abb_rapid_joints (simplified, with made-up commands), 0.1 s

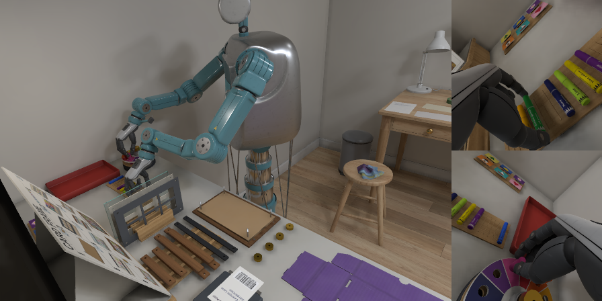R joints 53 8 -52 66 35 -56 15, 591 -10 909, 0 9 -100, 87 48 4, 2, tips 15 38 124, 24 56 126, 6 54 124. L joints 39 20 -51 83 1 -92 84, 523 215 845, -3 3 -100, -73 -69 0, 43, tips 15 -8 125, 15 -87 125, 7 -44 67. Torso joints 381. Base. Camera 234 1213 1496, -6 -89 -46, -99 11 -8
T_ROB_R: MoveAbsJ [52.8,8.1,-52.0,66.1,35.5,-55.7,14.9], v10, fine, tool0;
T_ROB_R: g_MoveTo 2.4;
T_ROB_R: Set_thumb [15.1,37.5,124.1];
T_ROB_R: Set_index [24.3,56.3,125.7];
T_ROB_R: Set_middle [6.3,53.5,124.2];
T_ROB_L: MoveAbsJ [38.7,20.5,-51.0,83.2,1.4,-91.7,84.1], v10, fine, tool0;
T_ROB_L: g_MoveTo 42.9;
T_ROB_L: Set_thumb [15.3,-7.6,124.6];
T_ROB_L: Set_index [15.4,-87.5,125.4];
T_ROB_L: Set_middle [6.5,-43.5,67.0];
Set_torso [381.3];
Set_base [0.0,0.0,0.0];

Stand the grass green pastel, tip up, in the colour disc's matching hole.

T_ROB_R: MoveAbsJ [53.1,8.5,-51.8,67.3,35.6,-56.9,15.3], v50, fine, tool0;
T_ROB_R: g_MoveTo 4.2;
T_ROB_R: Set_thumb [15.0,36.0,124.1];
T_ROB_R: Set_index [24.3,57.3,125.6];
T_ROB_R: Set_middle [5.7,55.1,124.2];
T_ROB_L: MoveAbsJ [38.9,22.3,-52.5,90.8,-0.9,-95.1,82.4], v400, fine, tool0;
T_ROB_L: g_MoveTo 28.5;
T_ROB_L: Set_thumb [15.7,-19.4,124.3];
T_ROB_L: Set_index [16.1,-74.8,125.3];
T_ROB_L: Set_middle [6.5,-43.5,64.5];
Set_base [0.0,0.2,0.0];
